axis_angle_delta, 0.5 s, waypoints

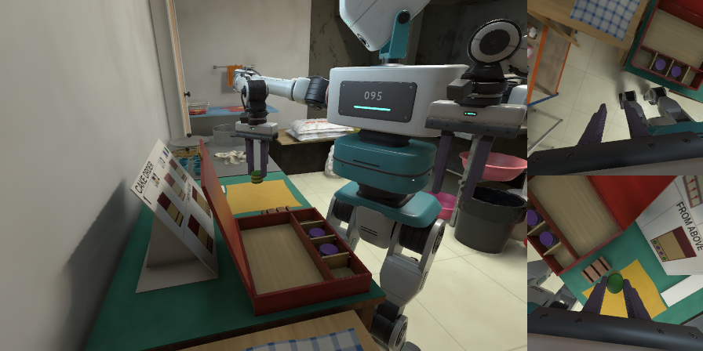R 315 -283 938, 1 -1 -100, 31 -95 2, 37. L 270 240 1028, 0 0 -100, 0 -100 0, 40. Base. Camera 854 331 1260, -63 -68 -38, -73 69 -2

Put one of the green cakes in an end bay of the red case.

right position: -3.4 16.1 -4.4; rotation: 0.92 0.40 0.03 0.8; gripper: 3.5
left position: 0.0 0.0 0.0; rotation: -0.98 -0.17 0.09 0.1
base: 0.0 0.0 0.0
